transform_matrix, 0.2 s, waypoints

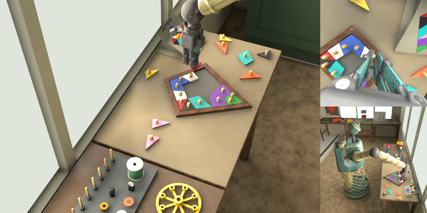R 727 -536 81, 0 1 -100, -36 -93 -1, 11. Base. Camera 523 787 1281, 16 -65 -74, -97 -23 -2
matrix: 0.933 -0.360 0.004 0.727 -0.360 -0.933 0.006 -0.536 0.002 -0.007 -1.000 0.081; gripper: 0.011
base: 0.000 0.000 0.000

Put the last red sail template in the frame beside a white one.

matrix: 0.976 -0.219 0.003 0.715 -0.219 -0.976 0.003 -0.544 0.002 -0.004 -1.000 0.073; gripper: 0.007
